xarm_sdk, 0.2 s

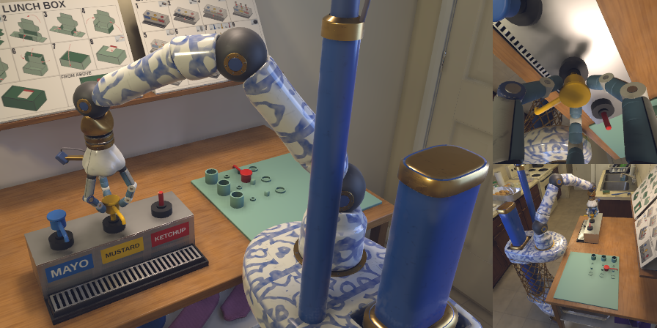R 396 372 183, 1 -4 -100, 42 -91 4, 35, tips 0 -26 144, 22 13 145, -21 14 145. Base. Camera -551 630 790, 73 -49 -47, -54 -84 2
arm.set_servo_cartesian([395.9, 371.7, 182.9, 177.7, 0.2, 25.0])
arm.set_gripper_position(211)
arm.move_thumb(0.0, -26.0, 144.3)
arm.move_index(22.3, 13.0, 145.0)
arm.move_middle(-20.8, 13.7, 144.7)
base.move(0.0, 0.0, 0.0)

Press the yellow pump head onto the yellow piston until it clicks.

arm.set_servo_cartesian([396.4, 371.0, 204.7, 177.7, 0.1, 25.0])
arm.set_gripper_position(312)
arm.move_thumb(0.0, -33.0, 146.3)
arm.move_index(29.7, 17.9, 146.2)
arm.move_middle(-29.8, 17.7, 146.7)
base.move(0.0, 0.1, 0.0)
